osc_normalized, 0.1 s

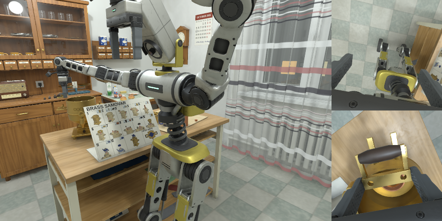R 285 -731 286, 0 0 -100, -30 -95 0, 76. L 308 148 528, 0 0 -100, 0 -100 0, 110. Base. Camera 574 644 524, -61 -75 -27, -77 63 -1

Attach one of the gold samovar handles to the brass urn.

[0.000, 0.000, 0.000, 0.000, 0.000, 0.000, -0.19, 0.000, 0.000, 0.000, 0.000, 0.000, 0.000, -1.00, 0.065, 0.001, 0.000]
